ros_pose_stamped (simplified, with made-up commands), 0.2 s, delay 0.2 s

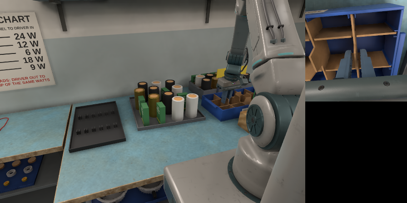R 521 -235 67, 10 0 -99, -3 100 -1, 14. Base. Camera -161 333 486, 86 -24 -45, -28 -96 -3
pose: {position: {x: 0.5213, y: -0.2351, z: 0.0673}, orientation: {x: -0.014, y: 0.999, z: -0.002, w: 0.051}}
gripper: {position: 0.0142}
base: {forward: 0.0000, left: 0.0000, turn_left: 0.000}

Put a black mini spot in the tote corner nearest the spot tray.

pose: {position: {x: 0.5215, y: -0.2351, z: 0.0692}, orientation: {x: -0.013, y: 0.999, z: -0.001, w: 0.052}}
gripper: {position: 0.0202}
